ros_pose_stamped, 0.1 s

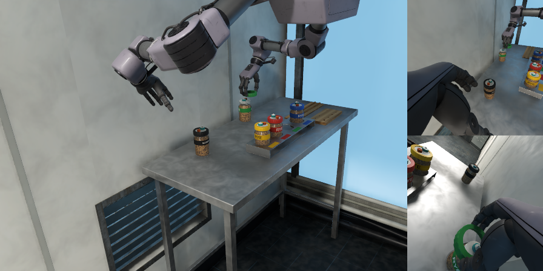R 483 -334 164, 0 0 -100, 18 98 0, 58, tips 15 11 124, 24 83 125, 5 84 125, -12 43 56, -28 40 51. L 352 331 321, -30 -40 -87, -77 63 -2, 86, tips 15 4 124, 25 -97 126, 5 -97 126, -15 -98 122, -38 -95 107. Base. Camera -521 1099 687, 63 -67 -39, -75 -66 -7
right_pose: {position: {x: 0.4835, y: -0.3345, z: 0.1640}, orientation: {x: -0.089, y: -0.996, z: -0.001, w: 0.000}}
right_gripper: {position: 0.0577}
right_thumb: {thumb_x: 0.0151, thumb_y: 0.0106, thumb_z: 0.1244}
right_index: {index_x: 0.0238, index_y: 0.0828, index_z: 0.1254}
right_middle: {middle_x: 0.0050, middle_y: 0.0837, middle_z: 0.1254}
right_ring: {ring_x: -0.0118, ring_y: 0.0433, ring_z: 0.0559}
right_little: {little_x: -0.0278, little_y: 0.0405, little_z: 0.0507}
left_pose: {position: {x: 0.3519, y: 0.3312, z: 0.3206}, orientation: {x: 0.411, y: -0.874, z: 0.120, w: 0.229}}
left_gripper: {position: 0.0864}
left_thumb: {thumb_x: 0.0152, thumb_y: 0.0043, thumb_z: 0.1243}
left_index: {index_x: 0.0251, index_y: -0.0971, index_z: 0.1256}
left_middle: {middle_x: 0.0050, middle_y: -0.0972, middle_z: 0.1256}
left_ring: {ring_x: -0.0153, ring_y: -0.0976, ring_z: 0.1218}
left_little: {little_x: -0.0382, little_y: -0.0952, little_z: 0.1067}
base: {forward: 0.0000, left: 0.0000, turn_left: 0.000}

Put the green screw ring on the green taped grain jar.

right_pose: {position: {x: 0.5100, y: -0.3342, z: 0.1560}, orientation: {x: -0.089, y: -0.996, z: 0.000, w: 0.000}}
right_gripper: {position: 0.0430}
right_thumb: {thumb_x: 0.0181, thumb_y: 0.0405, thumb_z: 0.1186}
right_index: {index_x: 0.0228, index_y: 0.0673, index_z: 0.1237}
right_middle: {middle_x: 0.0050, middle_y: 0.0683, middle_z: 0.1224}
right_ring: {ring_x: -0.0117, ring_y: 0.0429, ring_z: 0.0559}
right_little: {little_x: -0.0276, little_y: 0.0406, little_z: 0.0506}
left_pose: {position: {x: 0.3520, y: 0.3313, z: 0.3207}, orientation: {x: 0.411, y: -0.874, z: 0.120, w: 0.229}}
left_gripper: {position: 0.0866}
left_thumb: {thumb_x: 0.0154, thumb_y: 0.0048, thumb_z: 0.1244}
left_index: {index_x: 0.0253, index_y: -0.0978, index_z: 0.1256}
left_middle: {middle_x: 0.0050, middle_y: -0.0970, middle_z: 0.1256}
left_ring: {ring_x: -0.0156, ring_y: -0.0983, ring_z: 0.1217}
left_little: {little_x: -0.0377, little_y: -0.0955, little_z: 0.1066}
base: {forward: -0.0001, left: 0.0001, turn_left: 0.000}
